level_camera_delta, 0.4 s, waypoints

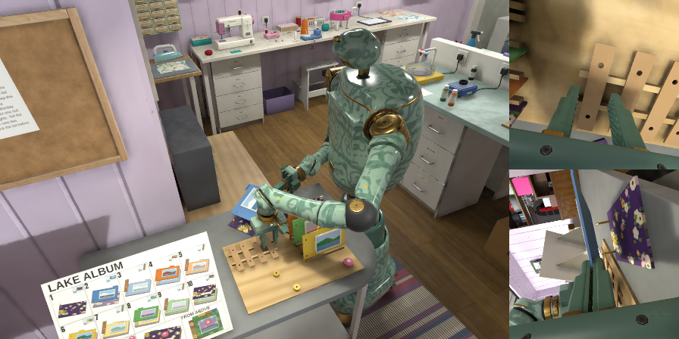R 14 859 1018, -80 18 -58, 10 98 17, 1. L -7 896 796, 0 100 0, -93 0 -36, 34. Base. Camera 936, -4 59 81, 100 7 0

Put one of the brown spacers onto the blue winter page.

R500500500500500500499 L500514500500500500500 B500500500
